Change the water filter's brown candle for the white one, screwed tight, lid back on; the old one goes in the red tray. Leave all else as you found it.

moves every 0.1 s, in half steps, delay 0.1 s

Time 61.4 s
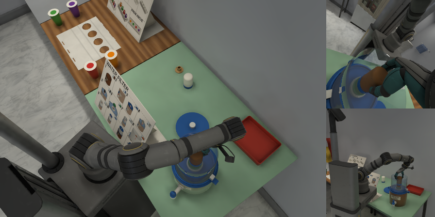C561 R514733332500600500401500515042t513512604i517568605m505565605e468673307

R500460500500616500500e451464468
R500460500502618501500t501520496m500496499e437454472
R500460500502620501500e424444481
R500460500502620501500e413436496
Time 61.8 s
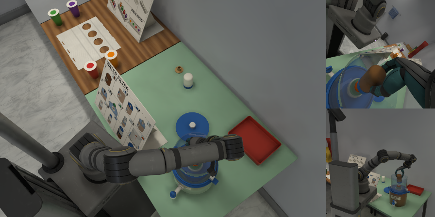C561 R514726332500600500437500577039t512513604i517567605m505563605e457665302

R499458502502620501500e405432517
R499460502502620501500e399430542
R499460502500620500500e398432573
R499460502500620500500e402438608
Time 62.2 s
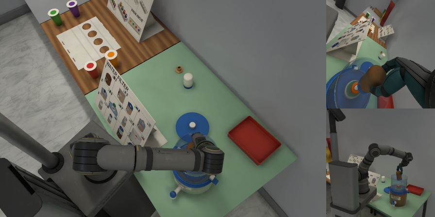C561 R514718332500600500508500600039t512513604i517567605m505563605e440652309

R499462502500618500500
R500464500500618500500
R502464501500618500500e433500676
R505462504500618500500
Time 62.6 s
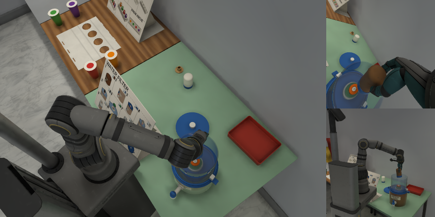C561 R514712332500600500575500566039t512513604i517567605m505563605e426646338

R522458517501612498500
R544464534500600500500
R578480560500566500500
R604500578500528500500e568522531
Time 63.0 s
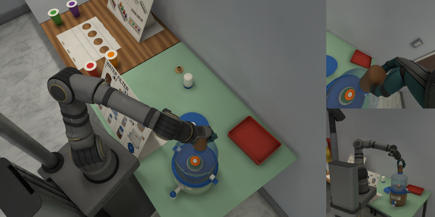C561 R521705337500600500600500510039t512514604i517567605m505563605e423653360

R616524584500502500500e589518511
R614546584501490498500t503518497i500485498m499498500e596530513
R604572578501488498500e594540521
R593594573501488498500e589552523
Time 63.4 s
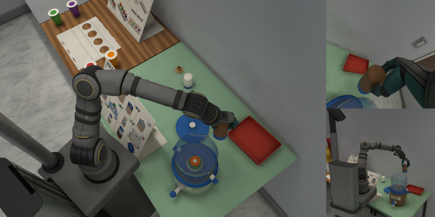C561 R542713352499600500599501511038t512514604i517568605m504563605e440659363

R584608566501488498500e585558522
R578614560501488496500e582566519
R575616557503488497500
R575618557503488499500
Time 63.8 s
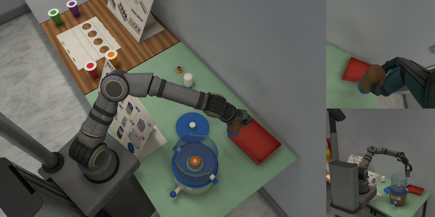C561 R557734362500600500599501517038t513515604i517568605m504562605e456671367

R574616558501488498500
R572616558501488498500
R567616554501488496500
R557614545501488496500
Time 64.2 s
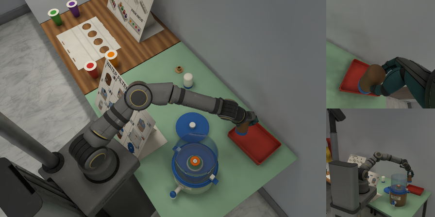C561 R570757372499600500597501523037t513515604i517568605m504562605e470689366

R539598531501490496500
R519576519501492498500
R508540509
R503514503501496498500
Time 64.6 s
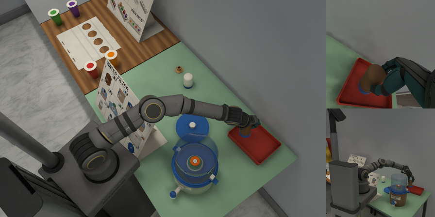C561 R575772376499600500596501528037t513515604i517568605m504562605e476702363

hold
hold
hold
hold
hold
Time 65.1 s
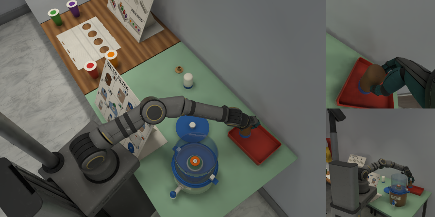C561 R575773376500600500596500529037t513515604i517568605m504562605e476702362

R499496502e498504506
hold
Rt501516496i500484497
hold
hold
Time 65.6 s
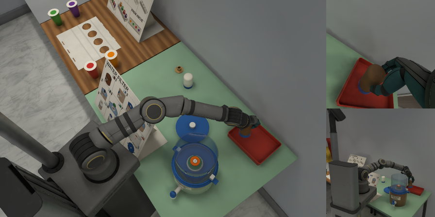C561 R575772376500600500596500529037t512515604i517568605m504562605e476702363

R500516500
R500532500
R498540499
R498534499
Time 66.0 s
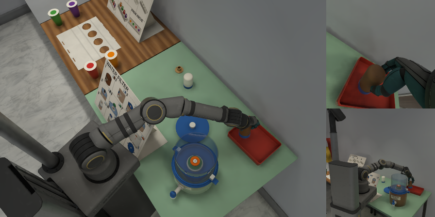C561 R575776376500600500596500529037t512515604i517567605m504562605e477705363

R500526500
R501520498
R501512498
hold
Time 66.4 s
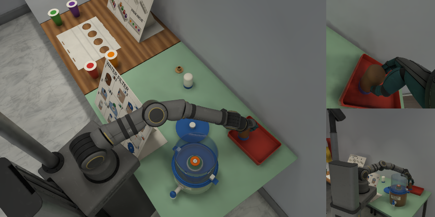C561 R575781376500600500596500529037t512515604i517567605m504562605e477707362

hold
R500502500t502512498i500489498
Rt501504500i500496500m500500501
Rt500499500i500501500m500501500
Rt500499500i500501500m500502500
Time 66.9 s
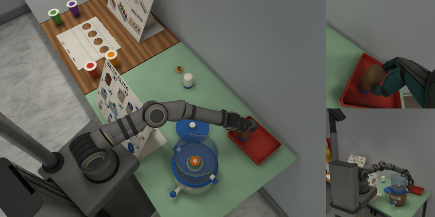C561 R575781376500600500596500529038t511514604i517568605m504562605e478707362

Rt500499500i500502500m500502500
Rt500498500i500502500m500503500
Rt501494500i500506500m500507500
Rt501487500i500510500m500513500
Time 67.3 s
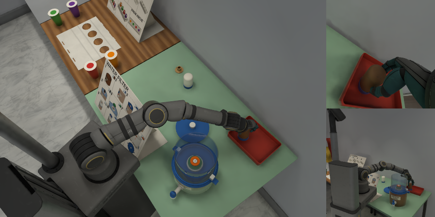C561 R575782376500600500596500529045t511511604i517571605m503566605e478707362

Rt502486500i500508500
Ri500503500
Rt501498500m500503500
Rt500502500
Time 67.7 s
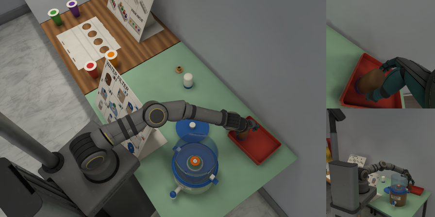C561 R575782376500600500596500529066t513499604i517578605m503577605e478708362

R500494500500498500500
R500466500500492500500
R497434503500484500500
R483406520500474500500
R463402545500466500500e476428518
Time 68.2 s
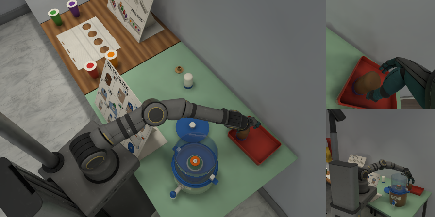C561 R575772377500600500593500537064t513501604i517578605m503577605e477701362

R439426575500462500500e461432532
R422456597500462500500e452442540
R411480611499464502500e448452538
R409488612499466502500e449462537
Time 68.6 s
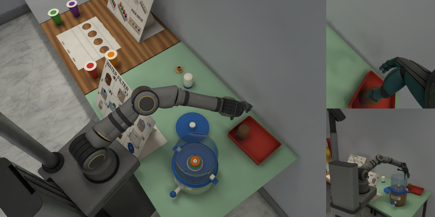C561 R562762393501600500582499558064t513501604i517578605m503577605e469689368

R407494611499466502500e452470533
R407496611502464501500e455476532
R407496611500464500500
R408496614499464502500
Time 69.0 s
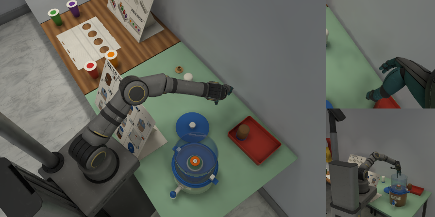C561 R545761414501600500567499574064t513501604i517578605m503577605e460684374

R408496614499466502500
R409494612499466502500
R409494610500466500500
R409496610502466501500e468518528
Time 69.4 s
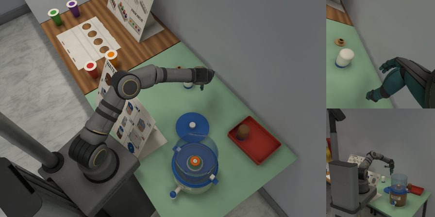C561 R529760435500600500549500587064t513501604i517578605m503577605e454684379

R413504607502464501500
R419514599502466501500
R445530569500470500500
R470542537500478500500
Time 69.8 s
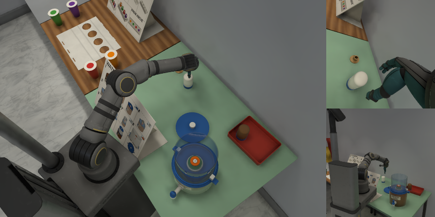C561 R515762454500600500529500596064t513501604i517578605m503577605e450690384

R490534512500486500500
R497518501502494501500
hold
R503500499
